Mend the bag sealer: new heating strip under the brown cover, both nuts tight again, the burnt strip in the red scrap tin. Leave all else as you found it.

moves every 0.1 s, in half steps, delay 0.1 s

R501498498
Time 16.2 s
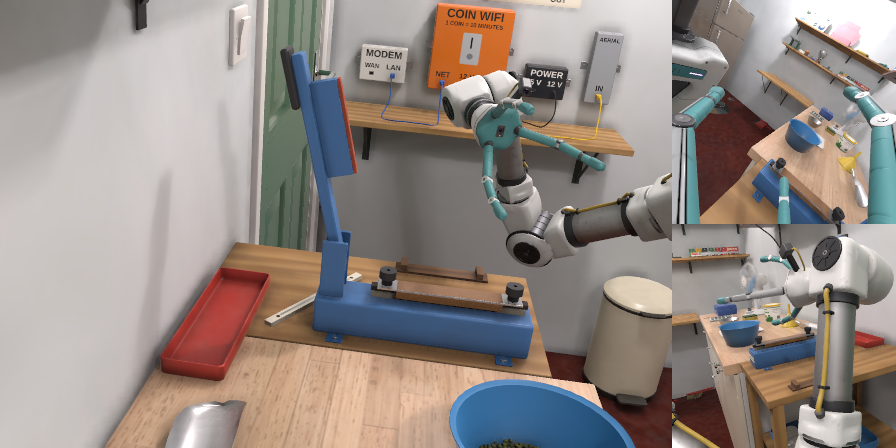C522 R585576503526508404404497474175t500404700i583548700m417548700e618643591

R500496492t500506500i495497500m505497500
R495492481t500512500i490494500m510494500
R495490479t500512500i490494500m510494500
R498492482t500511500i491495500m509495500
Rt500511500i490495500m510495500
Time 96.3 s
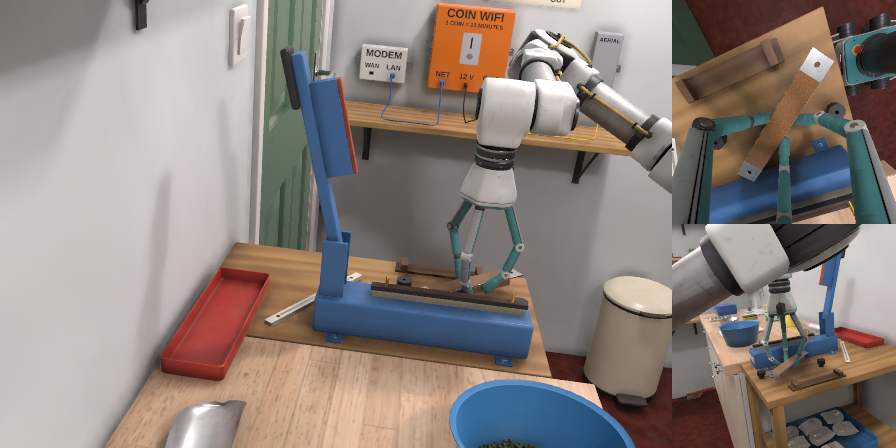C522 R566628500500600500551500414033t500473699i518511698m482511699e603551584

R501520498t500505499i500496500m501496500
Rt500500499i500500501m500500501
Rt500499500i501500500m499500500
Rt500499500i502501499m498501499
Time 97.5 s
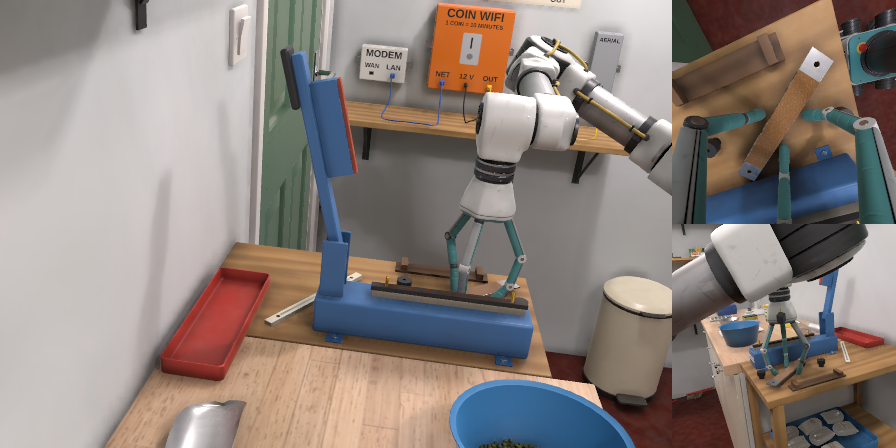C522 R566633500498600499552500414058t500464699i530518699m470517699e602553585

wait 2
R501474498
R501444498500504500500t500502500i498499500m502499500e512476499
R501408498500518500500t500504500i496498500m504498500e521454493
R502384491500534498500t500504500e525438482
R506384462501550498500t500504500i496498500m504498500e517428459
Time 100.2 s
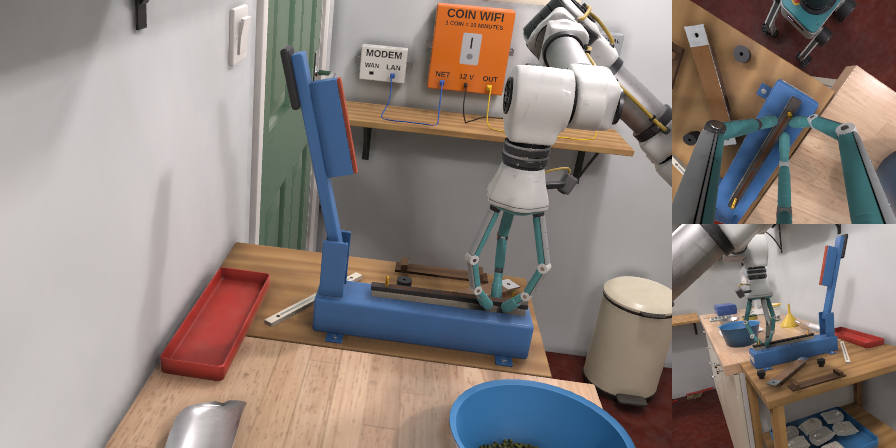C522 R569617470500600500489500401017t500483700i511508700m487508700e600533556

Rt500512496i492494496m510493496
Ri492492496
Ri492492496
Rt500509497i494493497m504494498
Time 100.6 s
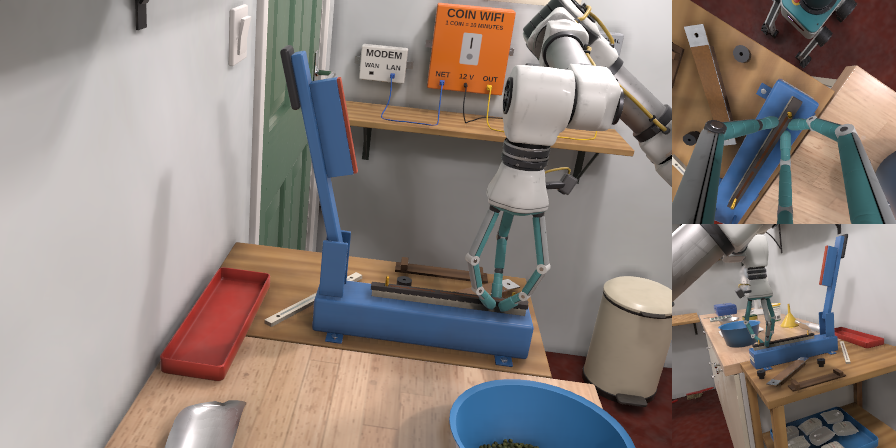C522 R569617470500600500489500401011t500485699i507508699m492508698e600533556

Ri495493497
Ri497492498
hold
R501496498m503493498
R501492498
R501484498
R501478498
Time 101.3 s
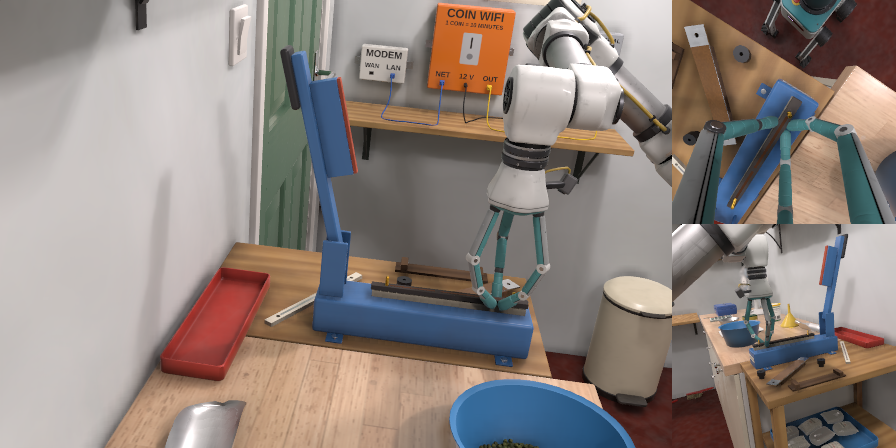C522 R569617470500600500489500401010t500485699i506507698m492507698e600533556

R501480498t500510497i498492498m502493498
R501486498
hold
hold
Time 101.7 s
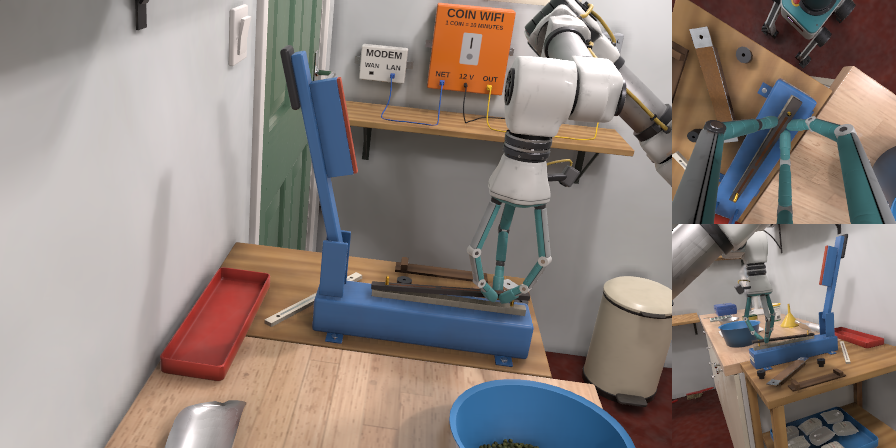C522 R569614470500600500489500401010t500485699i506507698m492507698e601533556

Ri499491499
hold
Rt500515495i496489497m505490497
Rt500522492i480486489m520486490
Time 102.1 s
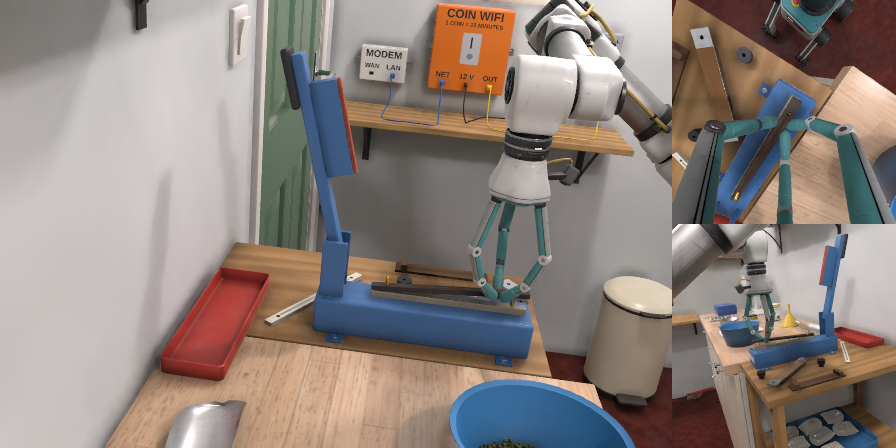C522 R569614470500600500489500401011t500484699i507506698m492507698e601533556

Rt500531487i469479482m531480483
R501498498500500502500t500532486
Rm527480484
R503498497501500506500t500530487i473478483
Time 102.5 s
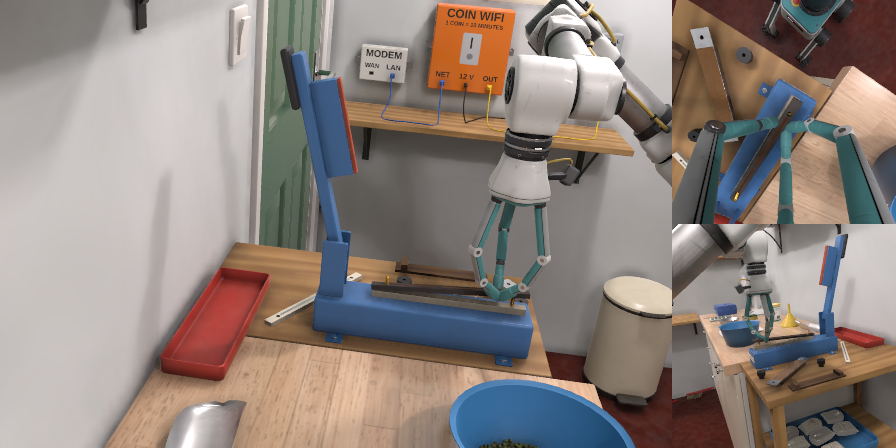C522 R569614470500600500489500401006t500486699i503506697m496506697e601533556

R503498497502500510500
R505498497501500512500
R505496497501500514500
Ri474477483m526479484
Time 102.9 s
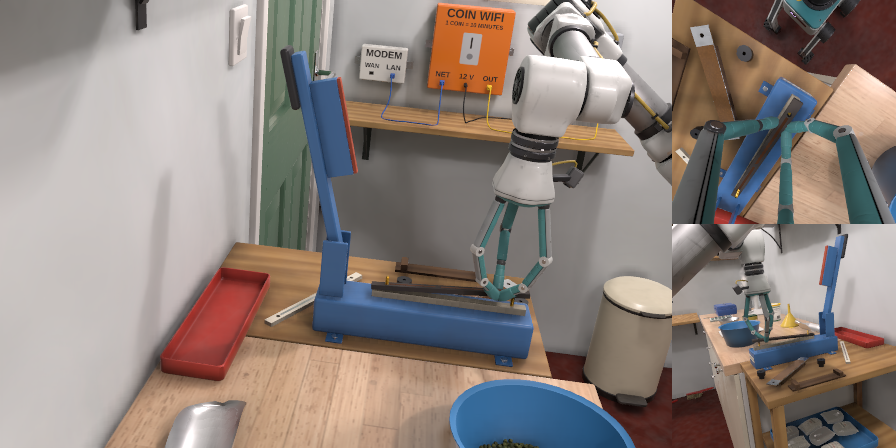C522 R569614470495600501489500401006t500486698i503507697m496506697e602531556

hold
hold
hold
R500504498499500496500t500527489i478479486m522480486
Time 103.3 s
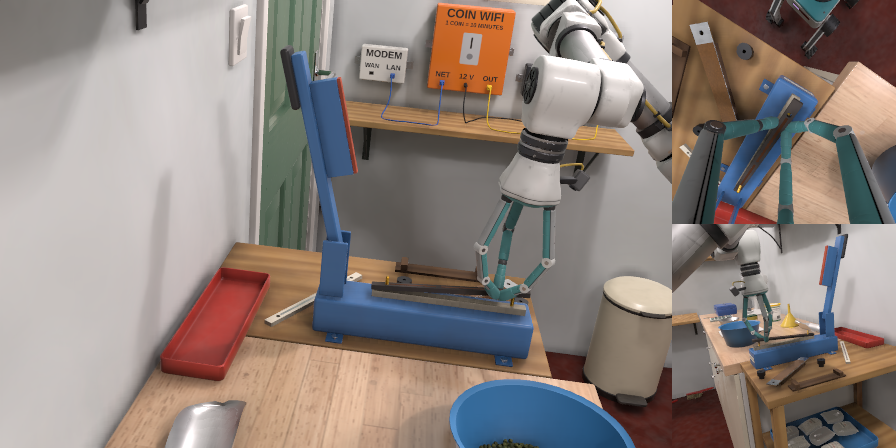C522 R569614470491600501489500401006t500486698i503506697m495506697e603530556

R500510498500500492500t500522492i484482491m516483491
R498516499499500486500t500519494i489484493m512486493
R498516499499500486500t500516495i492486495m509487495
R498512499t500515495i494488496m506489496e489512498
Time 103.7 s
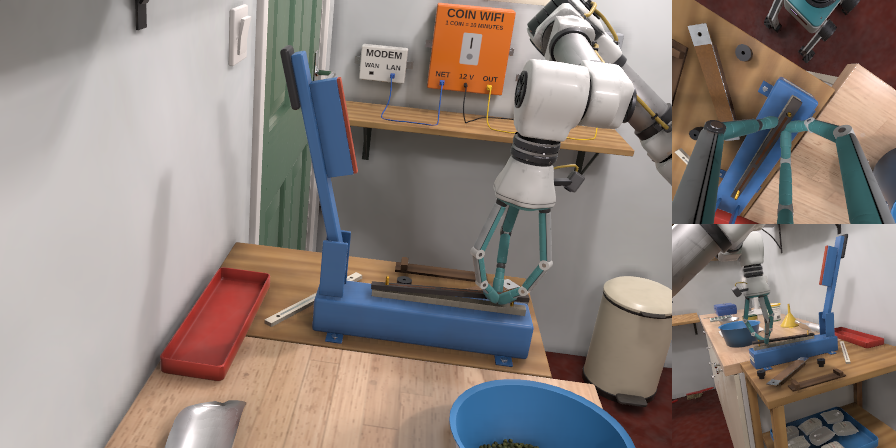C522 R569616470497600500489500401007t500485699i504506697m495506697e601533556

Rt500511497i496492498m504493498e494508501
Rt500504499i498497499m501497499
Rt500499500i500500499m500500499
Ri501500500m499500500
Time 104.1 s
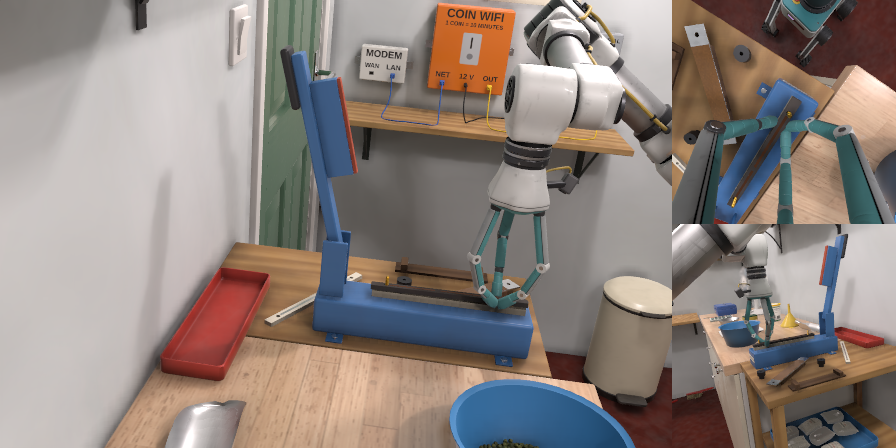C522 R569617470499600500489500401009t500484700i504507698m494506697e600533556

Rt500499500i501500500m499500500
Rt500498500i502500500m498500500
Rt500494499i507503500m493503500
Rt500492500i515506501m486505502
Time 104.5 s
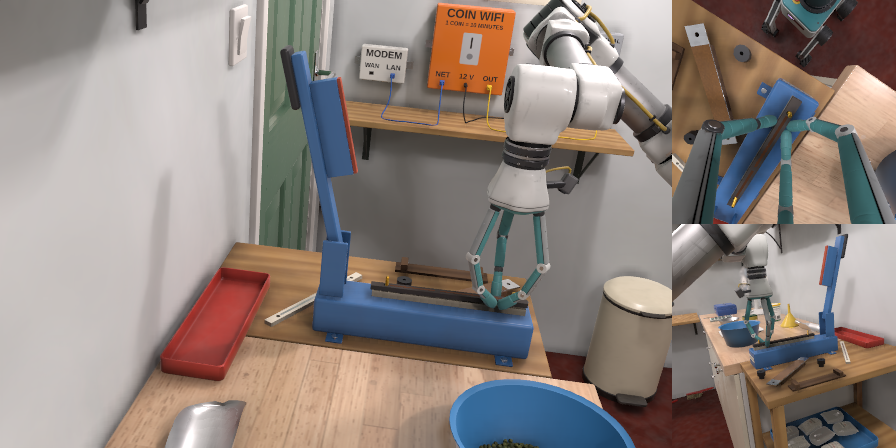C522 R568617470499600500489500401014t500481700i506508698m493508697e600533556

Rt500495500i514505501
Rt500499500i508502501
R501496498t500498500i504501501m496502501
R501486498i503501500m497501500
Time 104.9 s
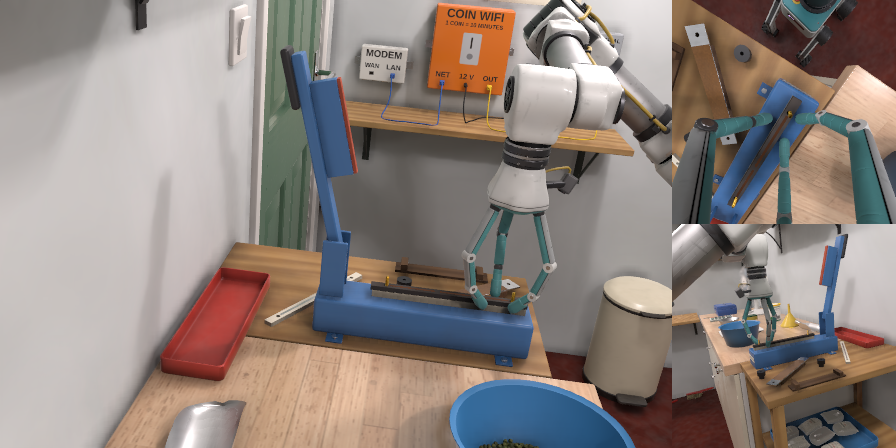C522 R569617471499600500489500401037t500475699i521513699m479513699e600533556

R498474499500494498500i502501500
R484470502502466500500e492510500
R464476506502434500500m499500500e481528505
R449486510502406500500e466550506
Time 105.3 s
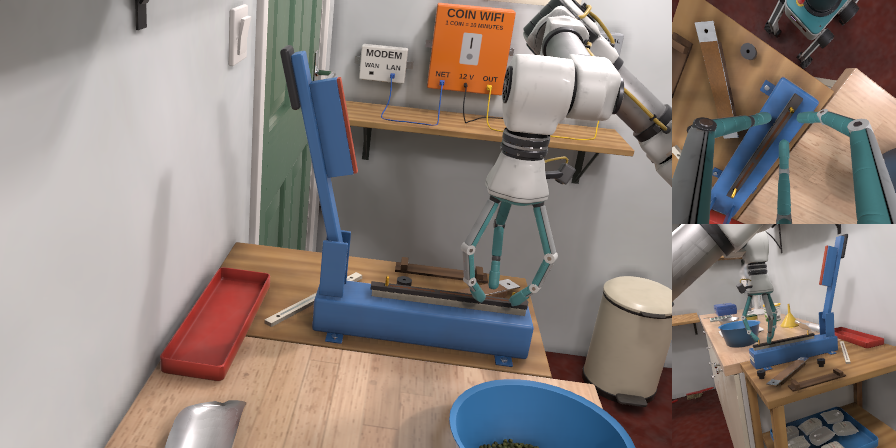C522 R566613471499600500504500400041t500473699i523514699m477513699e599534556

R439494512500390500500e461562509
R435498513500382500500e459570508
R438500514500384500500e462564503
R453510509500410500500
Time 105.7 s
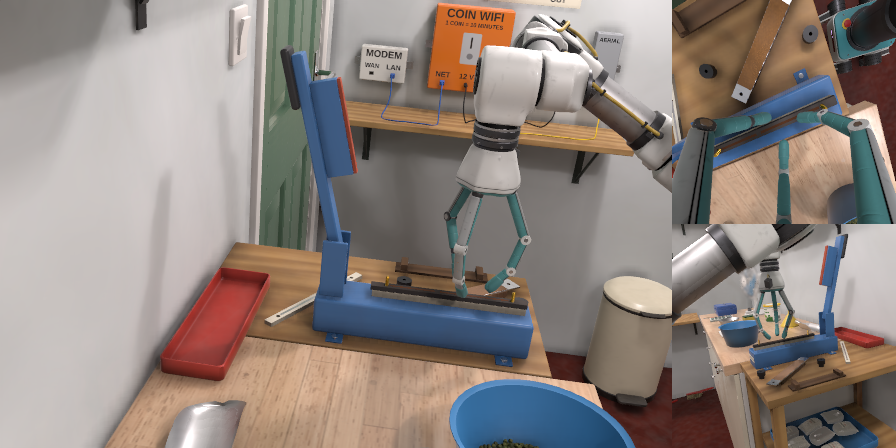C522 R557613473500600500555500416041t500473699i523514699m477513699e595542557

R470518505500440502500
R486524501500468502500
R496524499t500502500i499499500m502499500
R500516498t500505500i497498500m504498500
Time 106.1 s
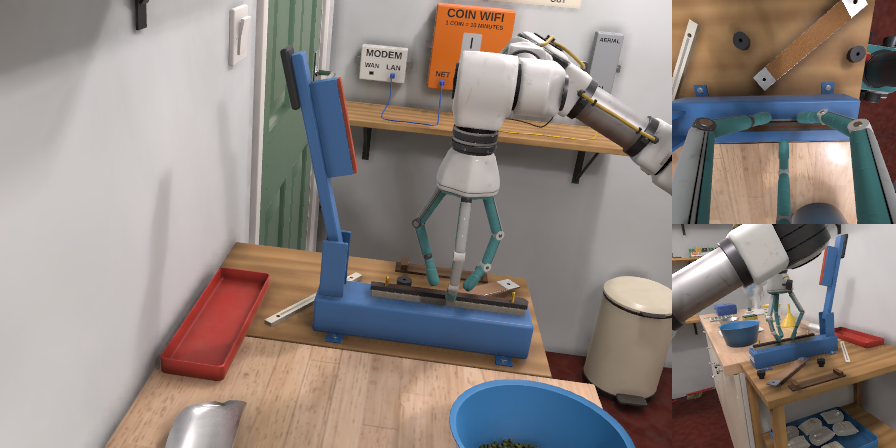C522 R552615474500600500579500439041t500473699i523514699m477513699e591549558

R501508498
Rt500505500i497498500m504498500
Rt500505500i497498500m503498500
R501500498t500505500i497498500m503498500
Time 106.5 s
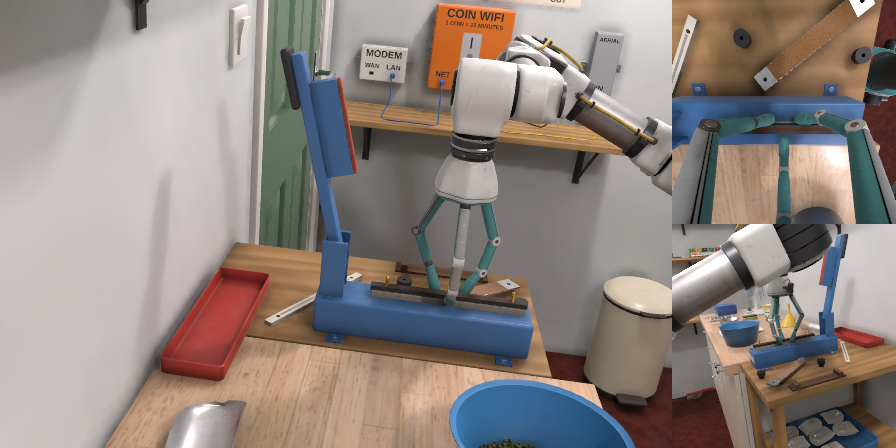C522 R552617474500600500580500440030t500479699i520512699m481511699e590550558

Rt500505500i497498500m503498500
Rt500505500i497498500m503498500
Rt500505500i497498500m503498500
Rt500501500i497498500m504498500
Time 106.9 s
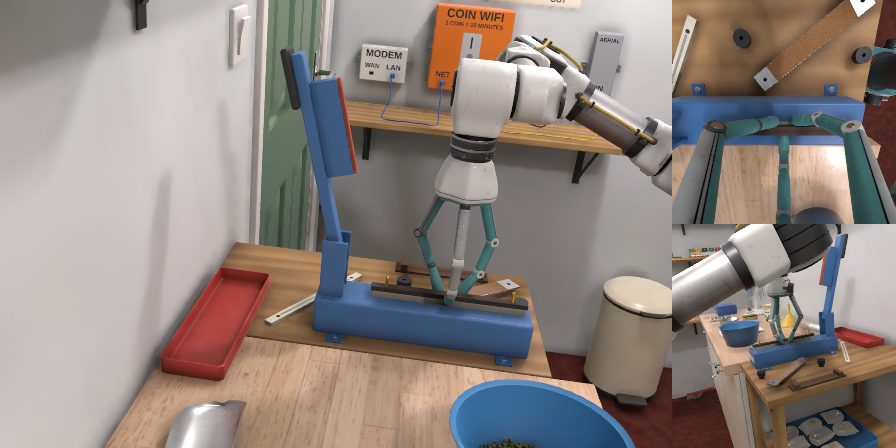C522 R552617474500600500580500440021t500486700i516509699m484509699e590550558

Rt500499500i497498501m499501500
Ri497498501
Ri496498500
Ri495497500
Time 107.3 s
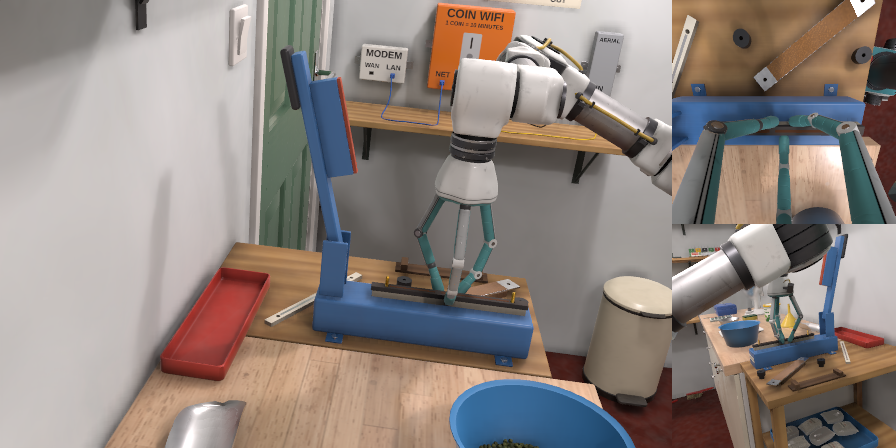C522 R552617475500600500580500440019t500485700i512506700m484510699e590550558

Rt500504499i496498498m504498499
Rt500506498i494497497m506496498
hold
Rm506497499
Rt500504499i495499499m507496498
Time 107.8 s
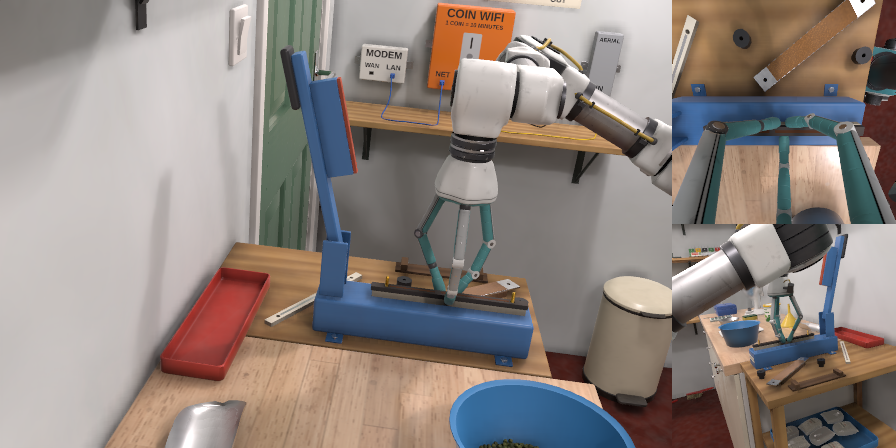C522 R552617475500600500580500440013t500488699i509503698m485509699e590550558

Ri494499499
hold
Rt500504499m507495498
hold
R501494498
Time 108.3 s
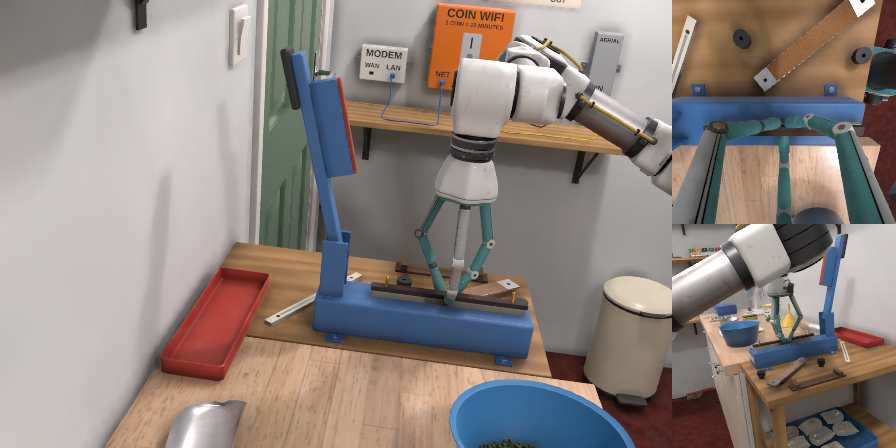C522 R552617475500600500580500440012t500488699i508502698m485509699e590550558

R501486498
R501476496
R501468496
R503464495i495501499m508495497
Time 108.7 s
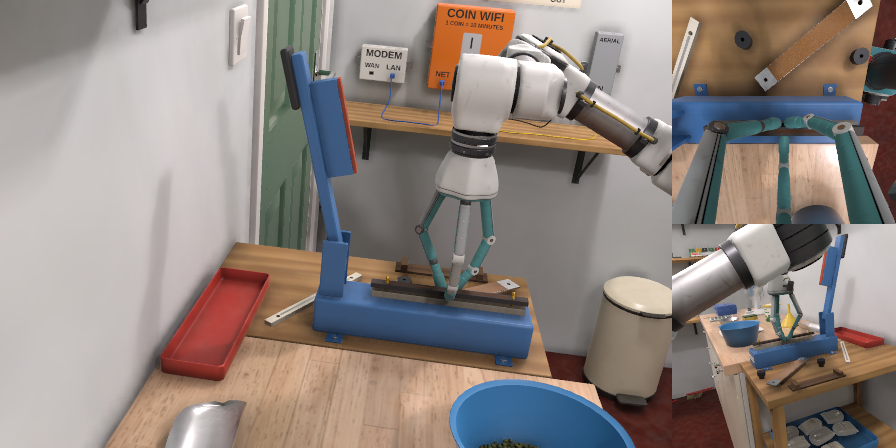C522 R552615475500600500580500440012t500489699i508502698m485509700e591550558

R503462497t500504498i494501498m509495496
R503466497t500505498i493500497m510494496
R501478498i494499498m508495497e503488495
Rt500502500i496500499m508495498
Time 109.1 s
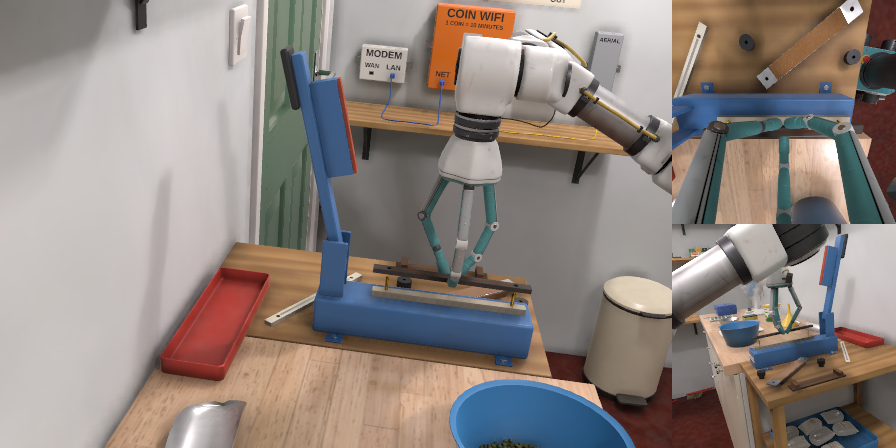C522 R552610474500600500580500440010t500490698i507502698m485509699e591548557

hold
Rm508495497
hold
R501496498
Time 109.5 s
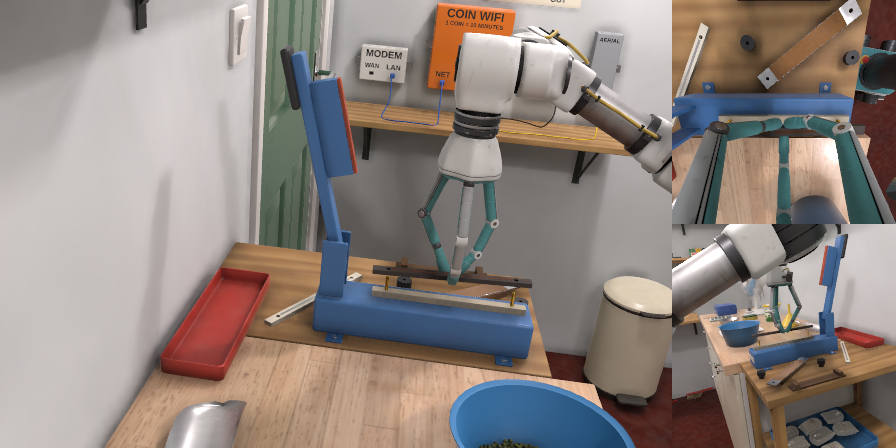C522 R552609474500600500580500440011t500490698i508502698m485509700e592546557

R501486498500500502500
R500476492501500506500
R485478462502504508500
R467486430502508510500
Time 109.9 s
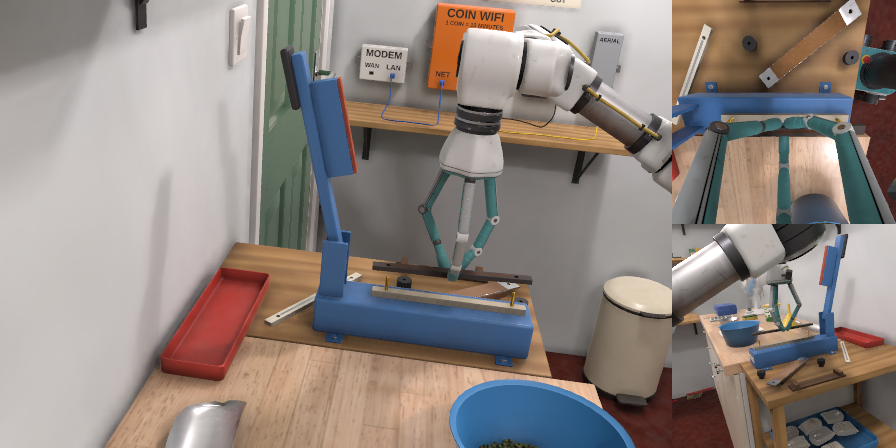C522 R552607474498600500580501440011t500490698i508502698m485509699e592546557

R444496408502514510500e484498403
R427502406501518514500e481502391
R406506423501524520500i495502499e488504404
R387510446500530527500e489510416
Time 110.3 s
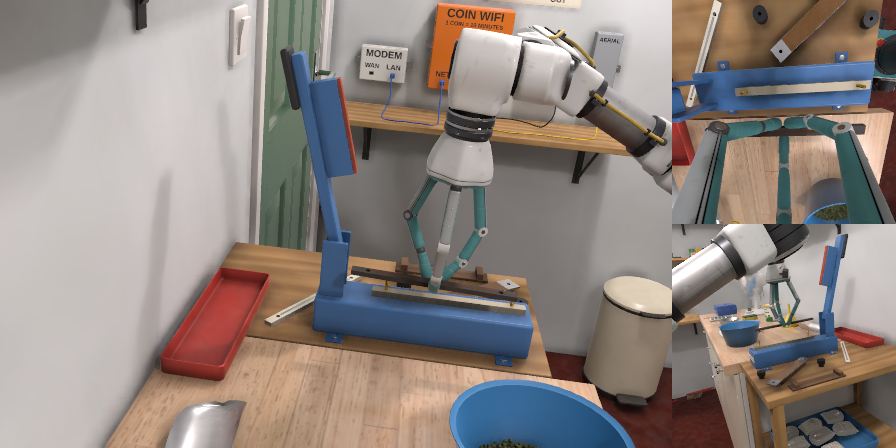C522 R540607459491600502574508433011t500490698i508502698m485509699e590545539

R373514466501534533500t500503499i494501499m509495497e491514424
R364516478500536535500t500504498i493500498m511494496e492518432
R361518487498540537500t500505498i492499498m512493496
R363516493495544538500
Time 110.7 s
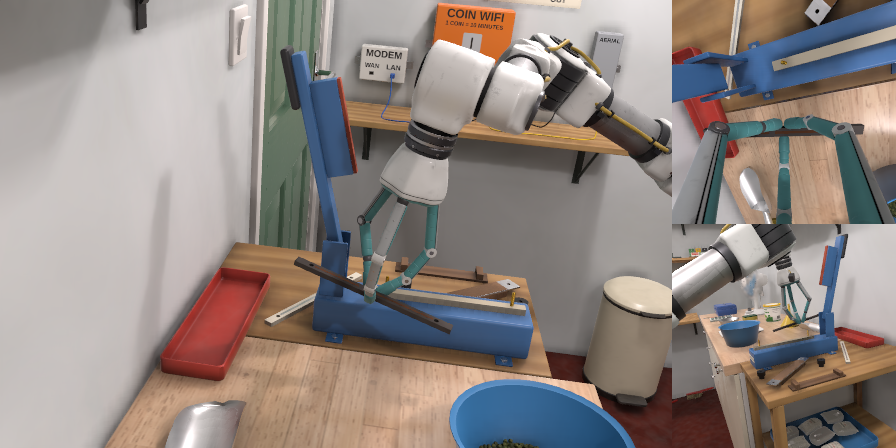C522 R521609455477597505559518422010t500491698i507503698m485509699e589546529

R367518500489556540500t500503499m511493496
R373518509484566539500i493500498
R385520518478576538500e491540459
R397518526472582537500i493501498e492534465
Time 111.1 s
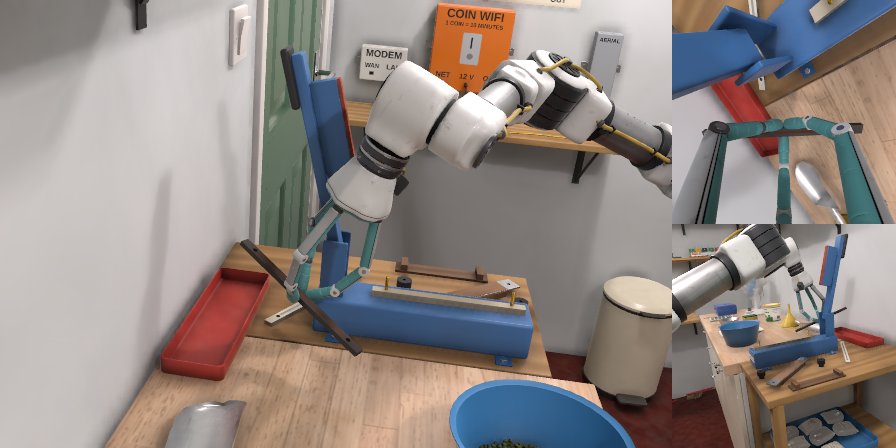C522 R498612456460591510528522406009t500491698i506502698m484509699e587551520

R408518529465584537500e489534472
R415518532463584535500t500502500i494502499m510495497e491542478
R425522532462576531500t500500501i496503499m508496497e487542478
R433524530461570527500e488544482
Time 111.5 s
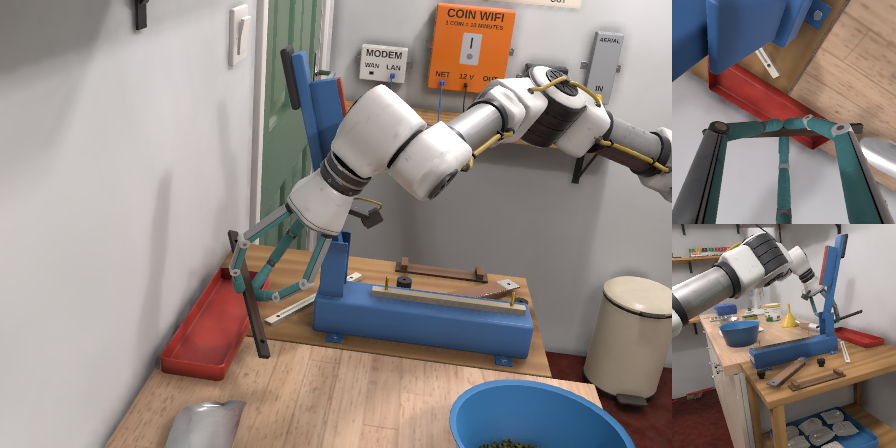C522 R482615461449585515479504402010t500491698i507502698m484509700e586557515

R441530530460564524500t500501500m510494497e486544485
R447530527462558521500t500501499
R463522519473542515500
R480512513
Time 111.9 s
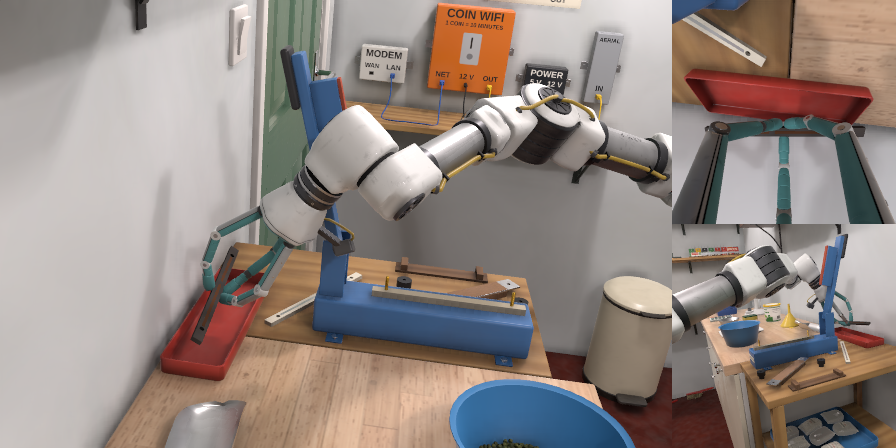C522 R471620466444581516447480417010t500491698i507503698m484509700e584563512

hold
Rm510495496
hold
R504498499
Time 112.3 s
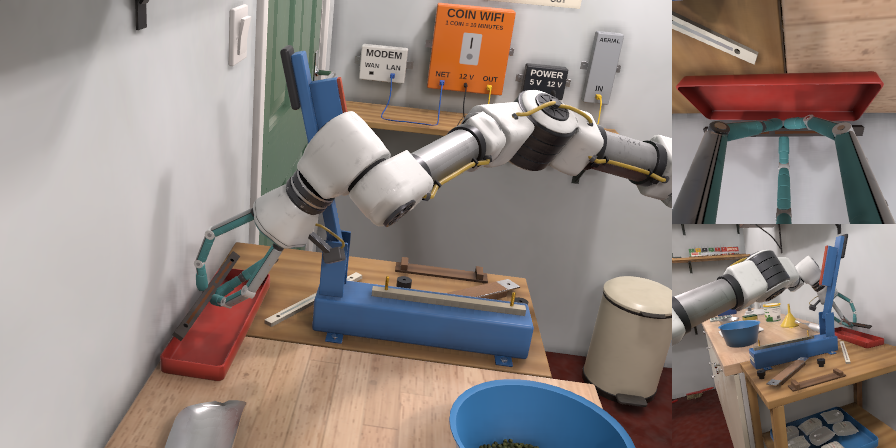C522 R469621467443581517443476422010t500491698i507503698m484509699e584565512

hold
hold
R506496501
hold
hold
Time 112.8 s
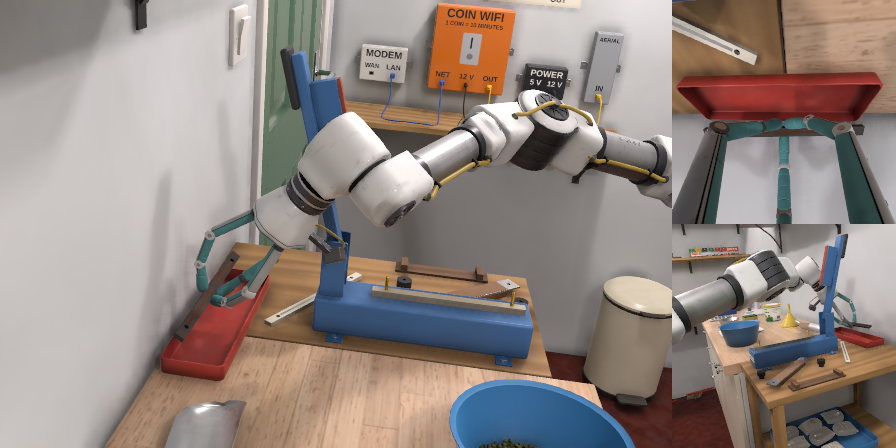C522 R469621467443581517443476422010t500491698i507503698m484509699e584565512

hold
hold
R502510508497500497500
R501524514496500491500
R502532516496500491500
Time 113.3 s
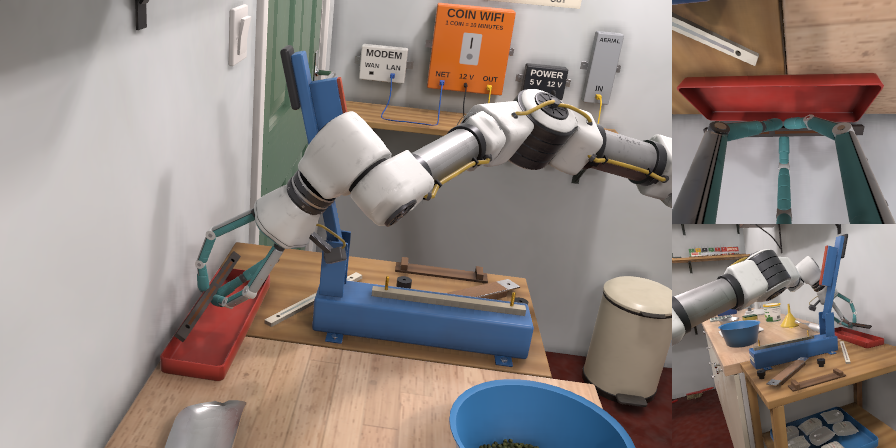C522 R470622467444581516442476422010t500491698i507503698m484509699e583565512

R503534512498500492500
R503528505
R503524503
R502520500
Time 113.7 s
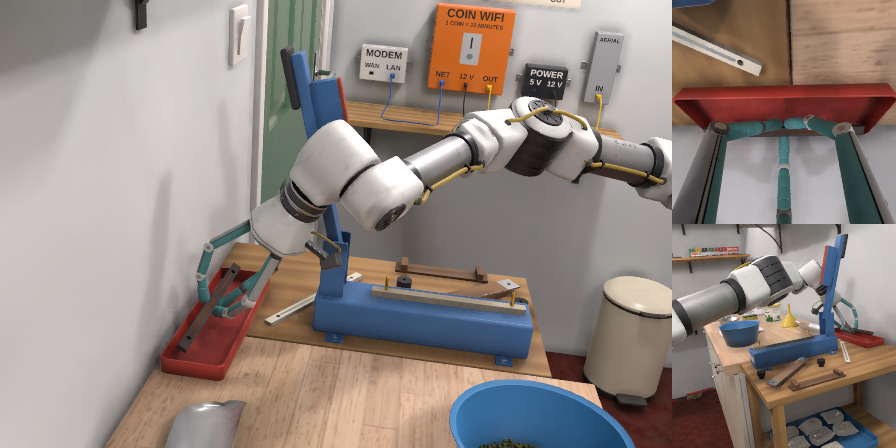C522 R470627469447584515441477422010t500491698i507503698m484509699e583568513

R504516499t499500500i497501499m508497498
Ri499500500m503499499
R504502501i500501500m499500500
Rt500499500i501501500
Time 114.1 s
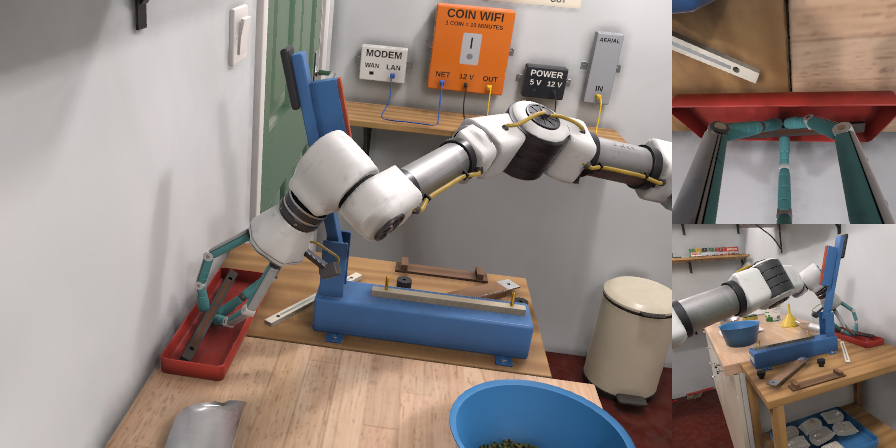C522 R470630469448584515441477422011t500490698i508502698m484510699e582570513

Rt500497500i502502500m498500500
Rt500497500i502502500m498501500
Rt500496500i503503500m497502500
Rt500495501i506504501m499501500
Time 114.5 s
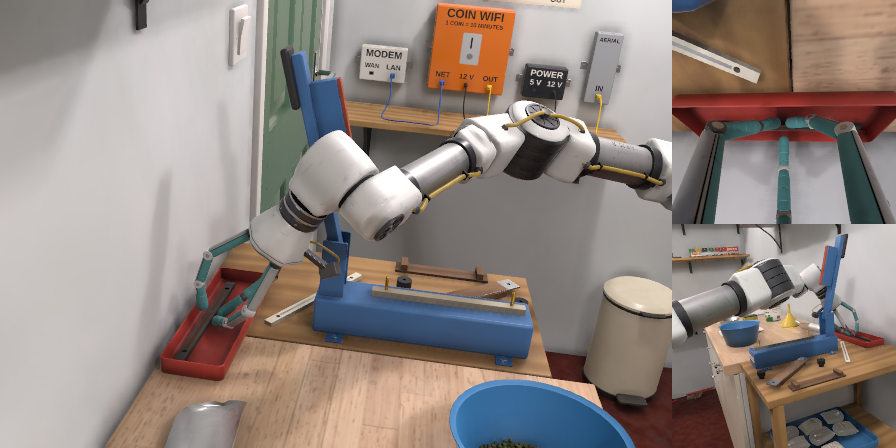C522 R470630469448584515441477422017t500487698i510504698m481511700e582570514

Rt500495501i506504501m501500500
Rt500496501i504503501m503498500
hold
Ri501501500
hold
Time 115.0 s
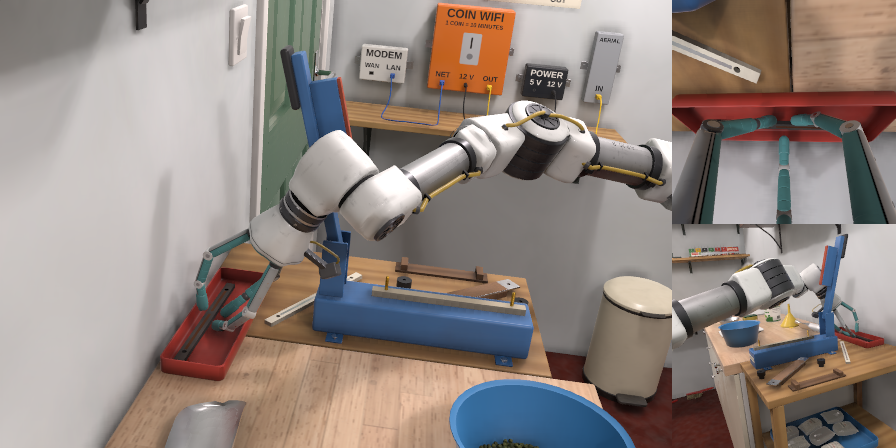C522 R470630469448584515441477422025t500481699i516509699m483510700e582570514

hold
R504486499
R505474497
R515450486
R529432473498498499500e513464485
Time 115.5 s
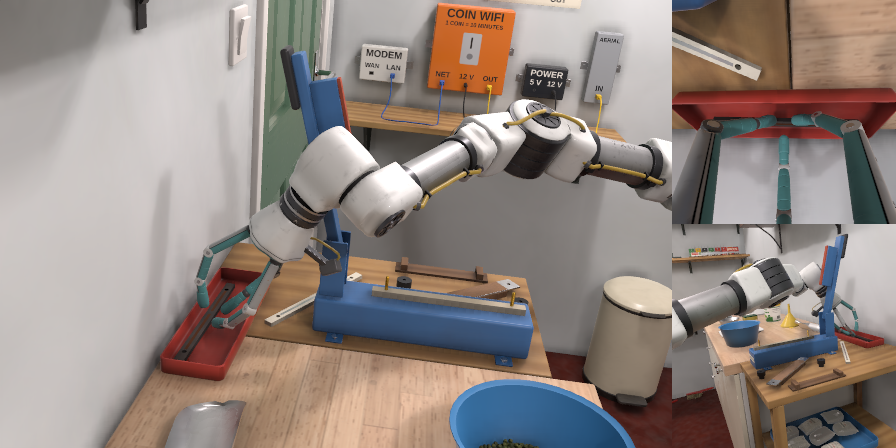C522 R470628469448584515441477422025t500481699i517509699m483510700e582569513

R553432445497492497500
R576444421494488493500
R597462404493482489500
R609470405493476487500e509458514
